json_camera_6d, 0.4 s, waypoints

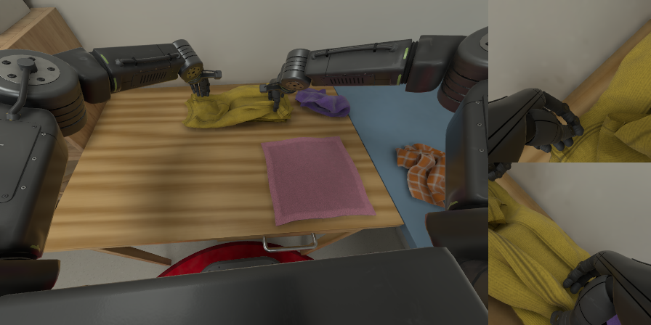R 98 -197 634, 0 54 84, -14 -84 53, 32, tips 13 17 105, 18 62 106, 4 62 105, -10 62 102, -23 64 92. L -140 -242 671, 0 54 84, 5 84 -54, 0, tips 13 -47 102, 22 -41 103, 4 -38 101, -11 -42 103, -23 -44 92. Base. Head -6 57. Camera 1265, 0 -54 -84
{"right": {"position": [0.098, -0.197, 0.634], "rotation": [-0.990, 0.121, -0.079, -0.145, -0.835, 0.531], "gripper": 0.032, "thumb": [0.013, 0.017, 0.105], "index": [0.018, 0.062, 0.106], "middle": [0.004, 0.062, 0.105], "ring": [-0.010, 0.062, 0.102], "little": [-0.023, 0.064, 0.092]}, "left": {"position": [-0.140, -0.242, 0.671], "rotation": [0.999, -0.045, 0.026, 0.052, 0.842, -0.536], "gripper": 0.000, "thumb": [0.013, -0.047, 0.102], "index": [0.022, -0.041, 0.103], "middle": [0.004, -0.038, 0.101], "ring": [-0.011, -0.042, 0.103], "little": [-0.023, -0.044, 0.092]}, "base": [0.000, 0.000, 0.000], "head": [-0.100, 1.000]}

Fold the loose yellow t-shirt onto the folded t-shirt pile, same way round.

{"right": {"position": [0.098, -0.198, 0.635], "rotation": [-0.990, 0.120, -0.080, -0.144, -0.831, 0.537], "gripper": 0.033, "thumb": [0.013, 0.017, 0.105], "index": [0.018, 0.061, 0.106], "middle": [0.004, 0.062, 0.105], "ring": [-0.010, 0.062, 0.102], "little": [-0.023, 0.064, 0.092]}, "left": {"position": [-0.140, -0.242, 0.671], "rotation": [0.999, -0.045, 0.026, 0.052, 0.842, -0.536], "gripper": 0.000, "thumb": [0.008, -0.038, 0.105], "index": [0.022, -0.043, 0.104], "middle": [0.003, -0.042, 0.103], "ring": [-0.011, -0.042, 0.103], "little": [-0.023, -0.044, 0.092]}, "base": [0.000, 0.000, 0.000], "head": [-0.100, 0.998]}
